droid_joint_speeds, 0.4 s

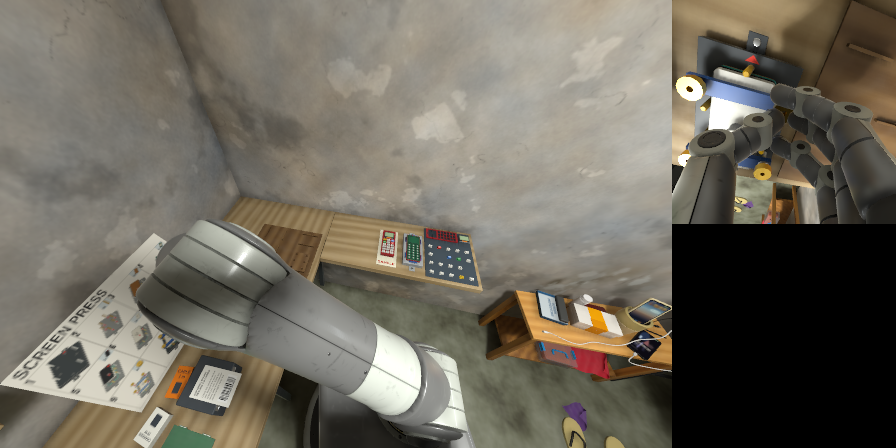R joints -78 39 -24 105 8 46 33, 342 461 80, 4 0 -100, 100 -3 4, 2, tips 0 -11 176, 30 -4 173, 0 14 179, -30 -4 172. Torso joints 764. Base. Camera 18 152 832, 67 -3 -74, -5 -100 0

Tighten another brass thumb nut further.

[-0.17, 0.07, -0.24, -0.02, 0.20, 0.10, 0.62, 1.00, 0.000, 0.000, 0.000, 0.000, 0.000, 0.000, 0.000, 0.000, 0.000, 0.000, 0.000, 0.000, 0.000, 0.000, 0.000, 0.000]
